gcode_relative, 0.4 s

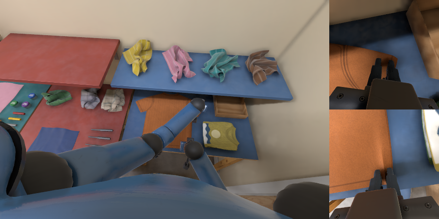R 345 -96 818, 38 0 -93, 0 -100 0, 14. L 613 -170 825, 52 -24 -82, -42 -91 0, 15. Base. Camera 97 7 1602, 51 6 -86, 11 -99 0

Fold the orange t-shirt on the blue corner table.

T1 G91 G1 X0.1 Y4.1 Z0.0 A0.0 B0.2 C0.0 S6.3
T2 G91 G1 X1.8 Y4.0 Z-5.0 A0.0 B0.0 C0.0 S9.8
